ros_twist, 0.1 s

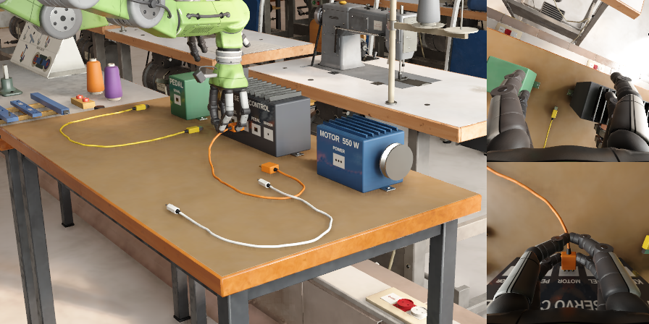R 536 66 58, -7 -2 -100, -20 98 0, 0, tips 19 -2 146, 18 7 148, -18 19 146, -18 -16 146. L 613 282 195, 51 8 -86, 44 -88 19, 126, tips 18 74 147, 18 -74 147, -18 -74 147, -18 74 147. Base. Camera -134 -1638 573, 36 88 -31, 92 -39 -3

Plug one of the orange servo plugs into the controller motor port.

right_twist: {linear: {x: 0.000, y: 0.000, z: 0.000}, angular: {x: 0.00, y: 0.00, z: 0.00}}
right_gripper: {position: 0.000}
right_thumb: {thumb_x: 0.000, thumb_y: 0.000, thumb_z: 0.000}
right_index: {index_x: 0.000, index_y: 0.000, index_z: 0.000}
right_middle: {middle_x: 0.000, middle_y: 0.000, middle_z: 0.000}
right_ring: {ring_x: 0.000, ring_y: 0.000, ring_z: 0.000}
left_twist: {linear: {x: -0.001, y: 0.000, z: 0.005}, angular: {x: 0.00, y: 0.00, z: 0.00}}
left_gripper: {position: 0.126}
left_thumb: {thumb_x: 0.000, thumb_y: 0.000, thumb_z: 0.000}
left_index: {index_x: 0.000, index_y: 0.000, index_z: 0.000}
left_middle: {middle_x: 0.000, middle_y: 0.000, middle_z: 0.000}
left_ring: {ring_x: 0.000, ring_y: 0.000, ring_z: 0.000}
cmd_vel: {linear: {x: 0.000, y: 0.000}, angular: {z: 0.00}}
